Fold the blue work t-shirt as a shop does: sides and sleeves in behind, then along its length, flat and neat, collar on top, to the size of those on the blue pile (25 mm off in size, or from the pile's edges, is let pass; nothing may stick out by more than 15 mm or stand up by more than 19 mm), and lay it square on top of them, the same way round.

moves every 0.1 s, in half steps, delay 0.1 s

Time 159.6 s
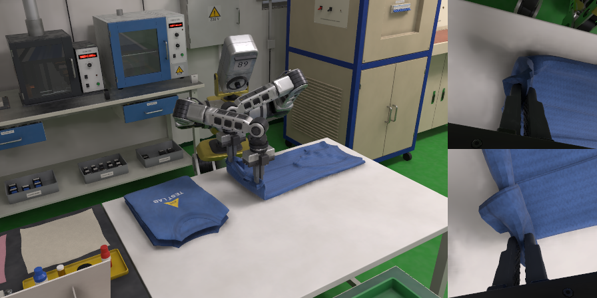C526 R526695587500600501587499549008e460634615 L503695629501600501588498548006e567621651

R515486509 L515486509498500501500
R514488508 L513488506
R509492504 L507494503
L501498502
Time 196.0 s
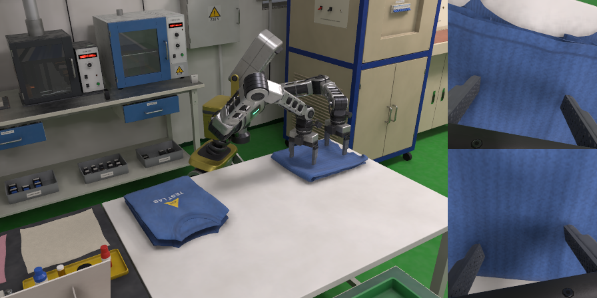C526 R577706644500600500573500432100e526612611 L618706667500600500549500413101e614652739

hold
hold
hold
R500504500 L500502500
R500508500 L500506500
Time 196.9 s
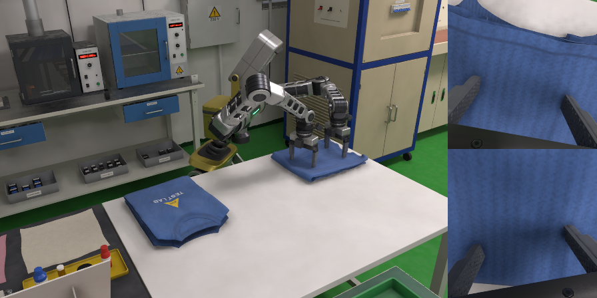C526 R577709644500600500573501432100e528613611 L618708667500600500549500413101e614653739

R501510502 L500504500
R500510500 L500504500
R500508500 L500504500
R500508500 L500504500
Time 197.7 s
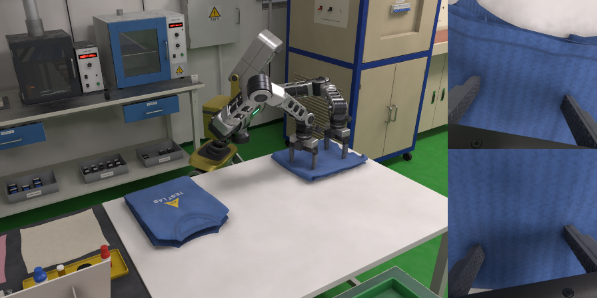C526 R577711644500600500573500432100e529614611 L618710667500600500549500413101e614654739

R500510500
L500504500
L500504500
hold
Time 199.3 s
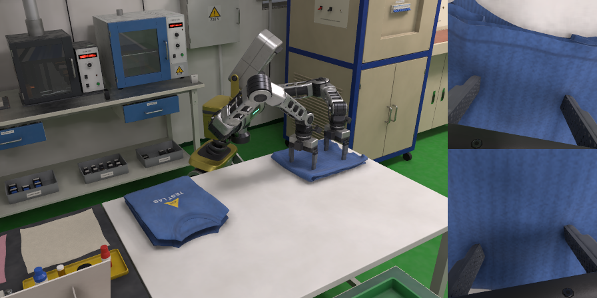C526 R577711643500600500575499434100e528614610 L617711666500600500550500414101e614655738

R494510475501492502500 L488508489500492500500
R491510475499490503500 L488508491500492500500
R492510472498490501500 L485508491500490500500
R492510472498488501500 L483508492501488502500
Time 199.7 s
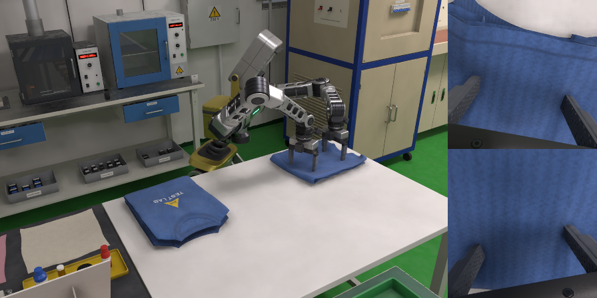C526 R576711639500600500578500438100e527615607 L615711665500600500555500416101e614655737

R494510471499486503500 L482508490501486502500
R494508468499484503500 L482508490500484500500
R494510468499484503500 L480510491500484500500
R496510467499484503500 L479510492500484500500
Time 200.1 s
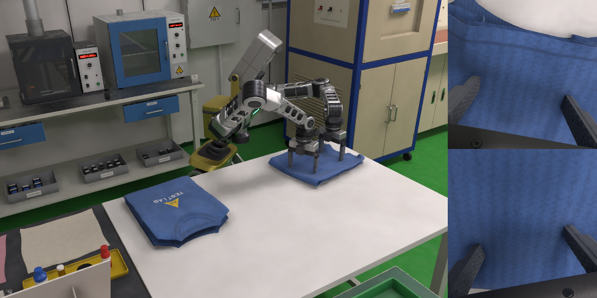C526 R576711634500600500584500446100e524617603 L612711663500600500563500422101e614654735

R496510467498482501500 L477508493501482502500
R496510467498482501500 L476508491501482502500
R497510469499482503500 L476508491500482500500
R499510468499480503500 L477510493500482500500
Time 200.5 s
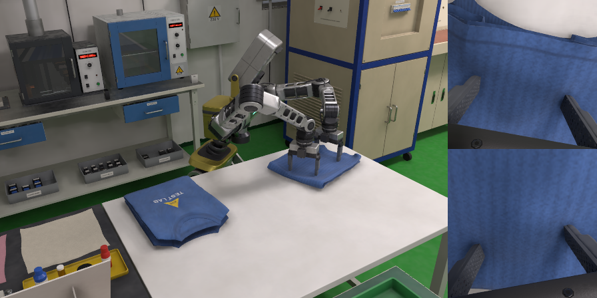C526 R575711628501600500590500457100e520619599 L607712661500600500572500431101e613654733

R500510469498480501500 L477510493500482500500
R499510472498482501500 L477508493501482502500
R500510474499484503500 L478510495501482502500
R501510476499484503500 L478510495500484500500
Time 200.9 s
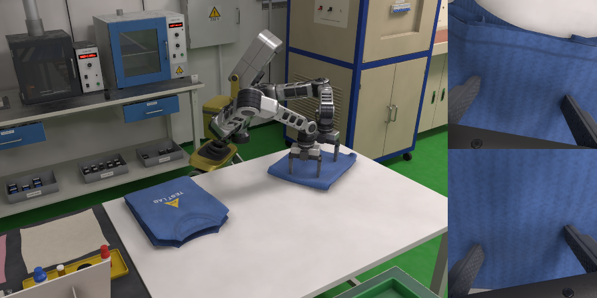C526 R576711623501600500595500470100e518621596 L603712660501600500581500441101e613653731

R501510478498484501500 L481508495500484500500
R500510481498484501500 L481508495501486502500
R501510483498486501500 L482510497501486502500
R501510483498488501500 L482510497500488500500
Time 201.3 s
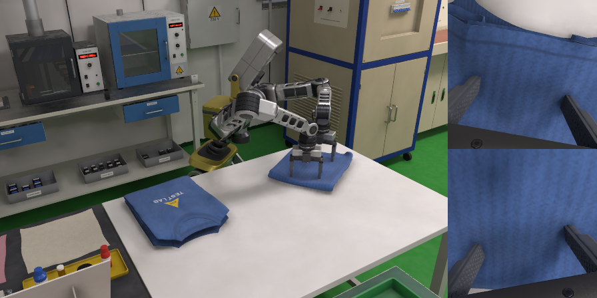C526 R576711619500600500598500482100e517624593 L598712659500600500588500452101e612653729

R500510486499488503500 L485510498500488500500
R500510486499488503500 L485510498500490500500
R502510487498490501500 L487510498501490502500
R502510487498492501500 L487510498501490502500
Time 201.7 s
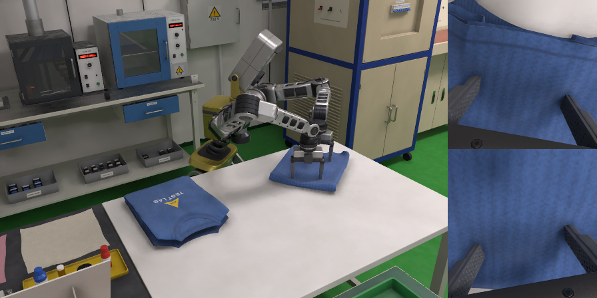C526 R577711617500600500599500490100e517625593 L596712658501600500591499458101e612652729

R501512490498494501500 L490510499500492500500
hold
L497510499
hold
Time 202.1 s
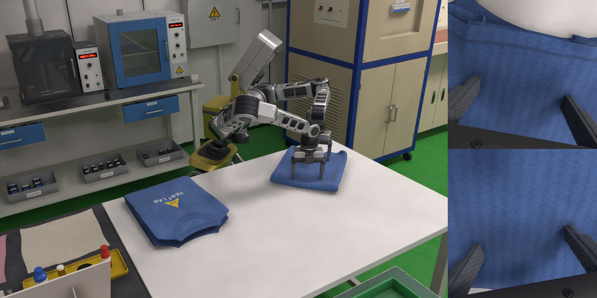C526 R577711616500600500600500494100e516625592 L594712658501600499593499463101e612652728

hold
R500510496501498502500
hold
hold
R498510497498500501500
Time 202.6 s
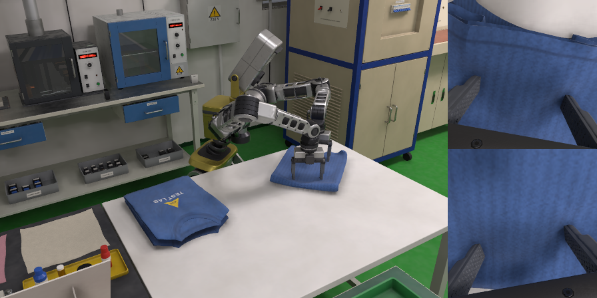C526 R577711615500600501600500495100e516625592 L594712658501600500593499463101e612652728

R499512494498498501500 L494510499501498502500
R499510491498494501500 L489510497501494502500
R500510488499492503500 L485510498500492500500
R499510487499490503500 L483510499502490499500
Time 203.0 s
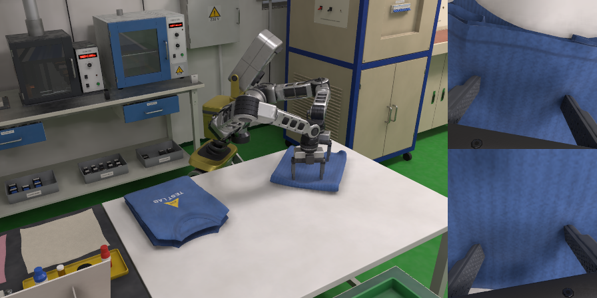C526 R577711615500600500600500497100e516626592 L593712658500600500594500466101e611652728

R499510487499488503500 L483510499503490501500
R500510486500488500500 L482510497501488502500
R502510487500488500500 L482510497501488502500
R500510488499488503500 L480510498501488502500
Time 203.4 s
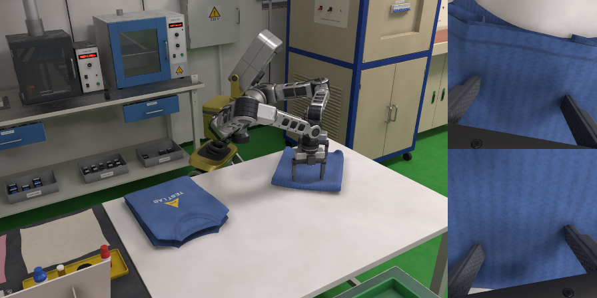C526 R577711613500600500600500504100e516627591 L590712658500600500596500473101e611652726

R500510488499488503500 L478508499501488502500
R501510490498486501500 L477508500501486502500
R501510490498484501500 L476510499501486502500
R500510493499484503500 L476510499501484502500
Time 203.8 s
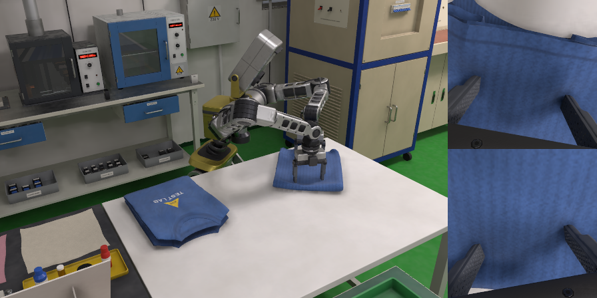C526 R578711612500600500599500514100e515628590 L586712657500600500598500482101e610651725

R501510494499484503500 L475508501503484501500
R501510494498482501500 L473508502503482501500
R502510496500482500500 L472510501501482502500
R503510498501480502500 L472508501501482502500
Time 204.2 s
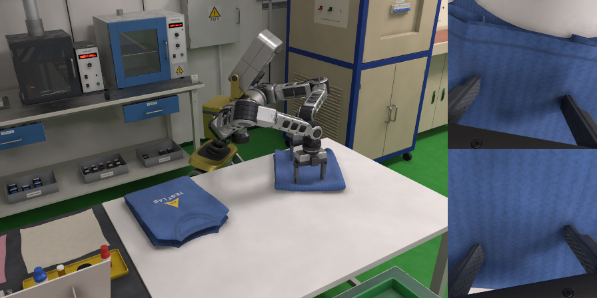C526 R578711611500600500597500525100e515629589 L581711657500600500600500494101e609650723

R503510498499480503500 L471508502501482502500
R503510501499480503500 L470510505501480502500
R504512502501480502500 L470508505501480502500
R504512502500478500500 L470510505503480501500
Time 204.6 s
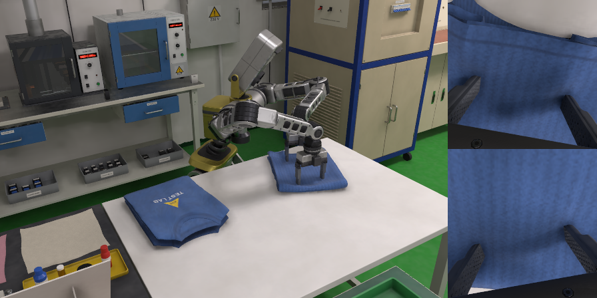C526 R579711611500600500592500538100e516630589 L576712657500600500600500508101e608649721

R503510505498478501500 L470510505503480501500
R504510510499478503500 L471508506501480502500
R503510512499480503500 L469510507501480502500
R501510513500480500500 L470510509501480502500
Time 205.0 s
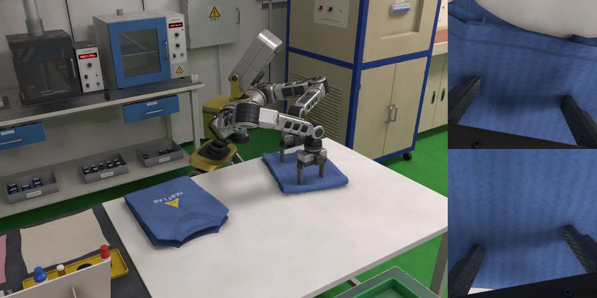C526 R580711612500600500586500552100e517630589 L570711658500600500598500522101e607648719

R501510516500480500500 L469508510501480502500
R501510521501480502500 L468508513501482502500
R500510523499480503500 L467508516503482501500
R498510527499482503500 L469508519503484501500
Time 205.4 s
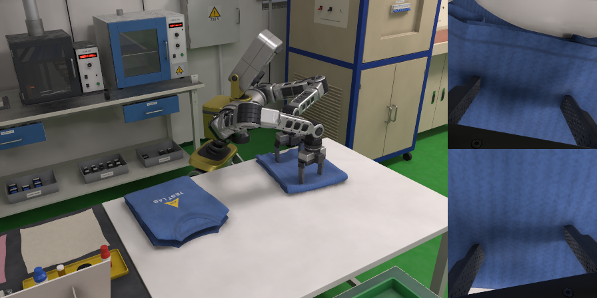C526 R581711616500600500578500563100e519631590 L564712659500600499593500536101e606646717

R494510528501486502500 L473508521501486502500
R492510526501490502500 L477508524502490503500
R491510527500492500500 L480508524504494502500
R491510527498494501500 L483508525503494501500
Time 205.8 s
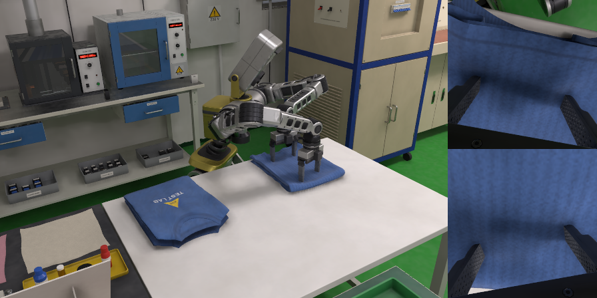C526 R580711621500600500571500571100e520630591 L559711663500600499589500545101e605645717

R487510525499496503500 L483508525
R488508522 L486508523501498502500
R487510520501498502500 L489508523
R488510519 L489508523
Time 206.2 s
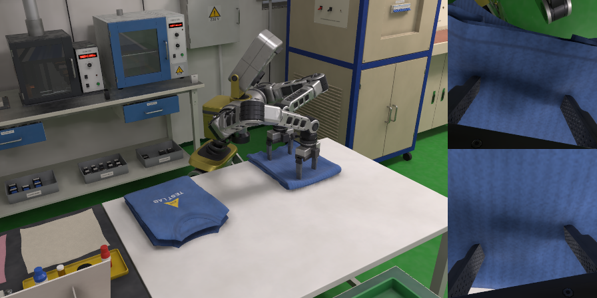C526 R578711626500600500568500573100e521629592 L556712667500600500588500548101e605644718

R488508519 L488508522
R488510519 L488506522
R491510515 L490506518
hold
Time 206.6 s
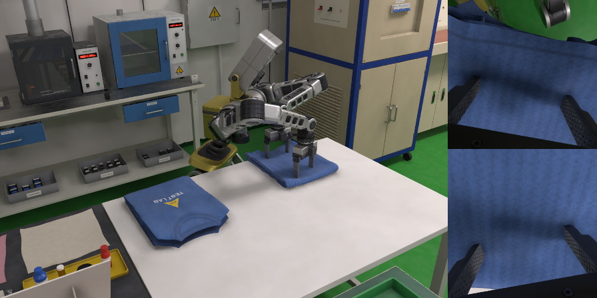C526 R576711630500600500568500573100e521628592 L554711671500600500588500548101e606643719

hold
hold
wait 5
R497510502 L499508506
R494510506 L496508509
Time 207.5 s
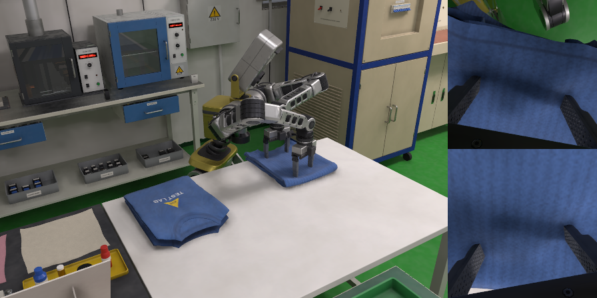C526 R576711631500600500568500573100e521628593 L553711672500600500588500548101e606643719

R494508509 L496508512
R492510510 L494508513
R492510510 L494508513
R492508510 L492508514
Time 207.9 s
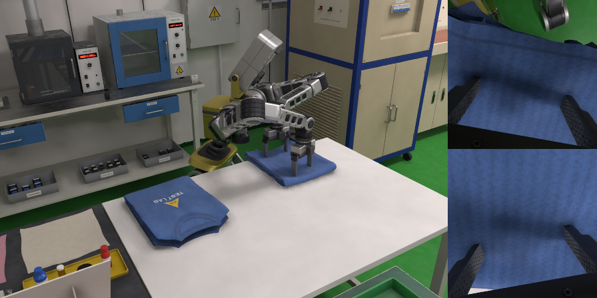C526 R575711633500600500568500573100e522628593 L552711673500600500588500548101e606643720

R492508510 L494508513
R494510509 L493508511
hold
R497508502
